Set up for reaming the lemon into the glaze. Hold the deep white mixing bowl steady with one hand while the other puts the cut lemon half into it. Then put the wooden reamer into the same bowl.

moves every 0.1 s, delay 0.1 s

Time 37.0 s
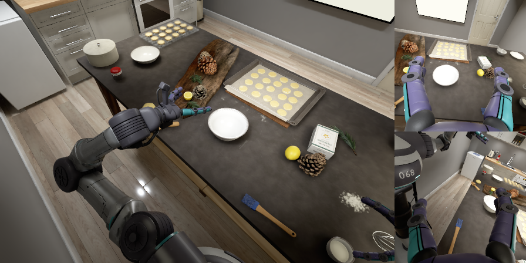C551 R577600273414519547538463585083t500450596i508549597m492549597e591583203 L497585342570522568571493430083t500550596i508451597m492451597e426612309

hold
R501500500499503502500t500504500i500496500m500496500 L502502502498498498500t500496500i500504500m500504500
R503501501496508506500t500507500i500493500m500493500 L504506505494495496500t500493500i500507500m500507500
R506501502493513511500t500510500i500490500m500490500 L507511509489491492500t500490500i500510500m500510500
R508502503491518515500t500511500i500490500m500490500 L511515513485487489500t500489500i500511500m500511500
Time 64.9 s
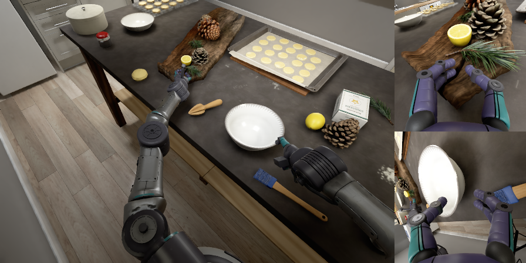C551 R554610321503574567527564428034t500477596i508522597m492522597e571574240 L486628429506526596596526488008t500511596i508490597m492491597e471615333

Lt500499500i500500501m500501500
L500502500t500494498i500505498m500508497
L500502500t500506503i500497502m500501500
hold
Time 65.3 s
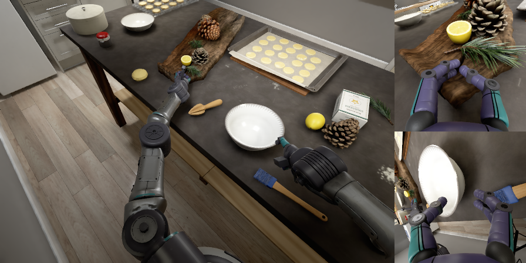C551 R554610321503574567527564428034t500477596i508522597m492522597e571574240 L486629429506525597596526488000t500504594i508495595m492491597e471615333

Lm500501499
hold
L499503499i500499500
L499505497
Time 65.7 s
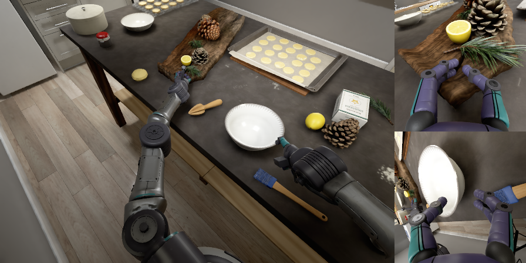C551 R554610321503574567527564428034t500477596i508522597m492522597e571574240 L486629429506525597596526487005t500508595i508492597m492490597e471615333

L497505495m500503499
L495505492t500502501m500505498
L494505491m500507497
L494505491t500503501
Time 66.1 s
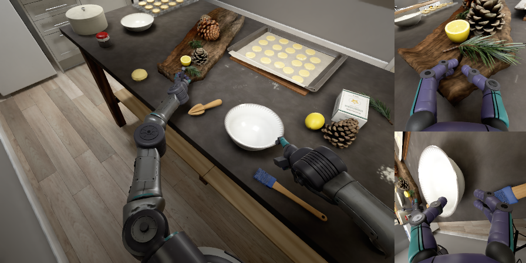C551 R554610321503574567527564428034t500477596i508522597m492522597e570574240 L486629427506525597596526487006t500507595i508492597m492487598e464615333

L494505491t500504502m500509496
L494505492
L496505495t500504502m500510495
L497505497m500510495
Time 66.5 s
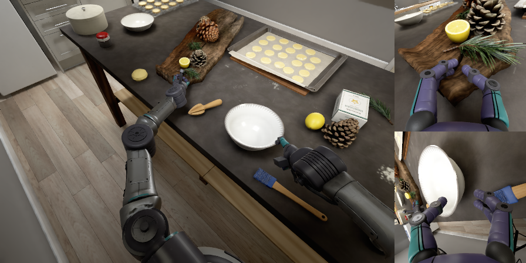C551 R554610321503574567527564428034t500477596i508522597m492522597e571574240 L485629424507525597596526487006t500508596i508492597m492488598e459615332

Lm500511494
Lt500505501
Lm500512493
L496505493
L494505488t500505502m500513493
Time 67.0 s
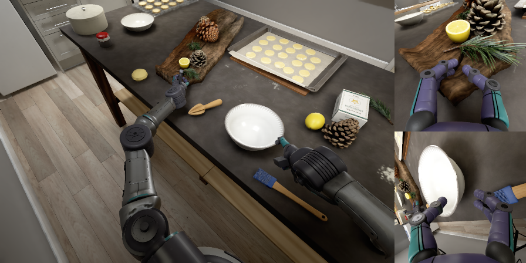C551 R554610321503574567527564428034t500477596i508522597m492522597e570574240 L484629423506525597596526487007t500508596i508492597m492489598e457615331

L493505485
L493505485m500513492
L493505485m500514492
L493505485
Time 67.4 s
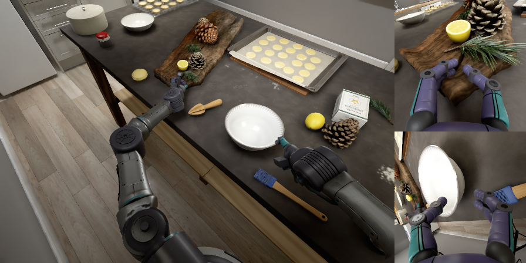C551 R554610321503574567527564428034t500477596i508522597m492522597e571574240 L482629418506525597596526487007t500509596i508492597m492489598e450614328

L494505484m500514491
L494505484m500514491
L493505484
L493505484m500515490
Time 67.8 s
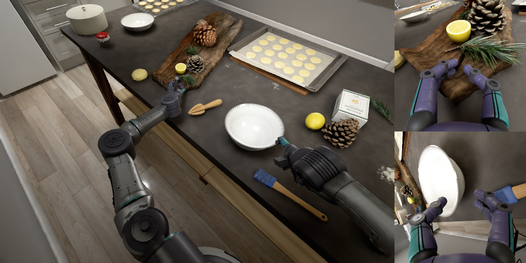C551 R554610321503574567527564428034t500477596i508522597m492522597e571574240 L480629412506525597596526487007t500510596i508492597m492490598e444614325

L493505484
L494505485t500503501
L494506485m500515490
L494506484
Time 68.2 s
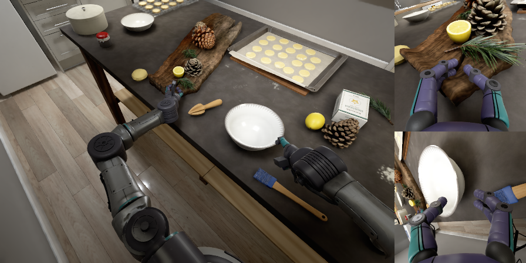C551 R554610321503574567527564428034t500477596i508522597m492522597e571574240 L478629406506525597596526488007t500510596i508492597m492490598e439613322

L493506484m500516489
L493506484
L494506485
L494506486t500502500
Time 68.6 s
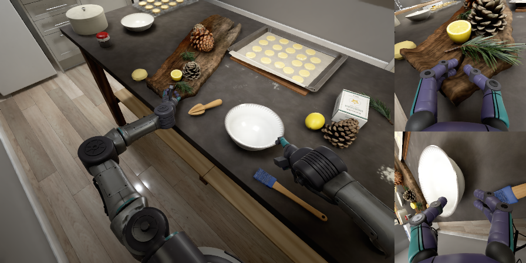C551 R554610321503574567527564428034t500477596i508522597m492522597e571574240 L476629400506525597596526488007t500510596i508492597m492490598e434613319

L496506491m500516488
hold
L498506497
Lt500501501m500517489
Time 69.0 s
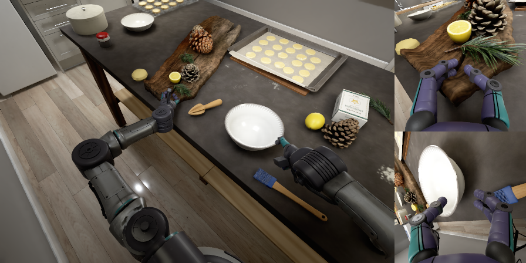C551 R554610321503574567527564428034t500477596i508522597m492522597e570574240 L475629398506524597596526488007t500510596i508492597m492491597e433613317

R499501501t500502500i500498500m500498500 L498504497t500504500i500497500m500514489
R498506507i500499500m500499500 L498497498t500508500i500494500m500511490
R497512513t500511497i500492498m500492498 L498488500498501498500t500512500i500491500m500506492
R496518517499500501500t500502500i500498500m500498500 L498481506495504496500t500512500i500489500m500500495
R497521519t500506498i500496499m500496499 L497479513492507494500t500510500i500488500m500488502
